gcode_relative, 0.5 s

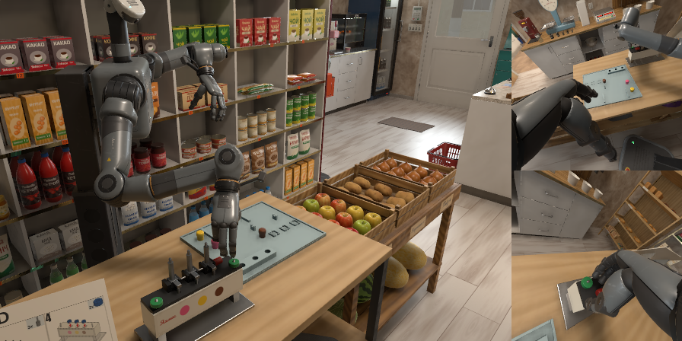R 349 -631 1026, 0 -2 -100, -28 -96 2, 40, tips 16 18 123, 26 76 125, 6 74 125, -13 40 62. L 320 -35 1219, -37 -11 -92, -69 69 19, 96, tips 17 13 122, 29 -106 123, 6 -107 125, -18 -107 121. Base. Camera 263 -1511 1616, 15 90 -40, 99 -17 0

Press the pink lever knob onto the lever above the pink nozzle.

T1 G91 G1 X-8.2 Y66.5 Z9.2 A0.4 B0.4 C20.1 S36.6
T1 M100 (thumb) -0.1 -1.2 0.0
T1 M100 (index) 0.4 1.5 -0.2
T1 M100 (middle) 0.0 2.3 1.0
T1 M100 (ring) 0.1 0.1 1.6
